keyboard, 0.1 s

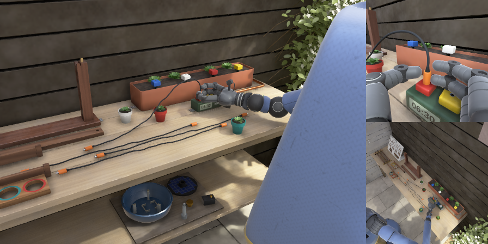R 84 600 1427, -91 0 42, 42 0 91, 17, tips 0 -21 158, 15 19 160, -15 18 159. Base. Camera 687, 1 47 88, 100 -2 0

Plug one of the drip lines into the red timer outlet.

> d4 s2 z8 thumb 0 1 0 index 0 -2 0 middle 0 2 0
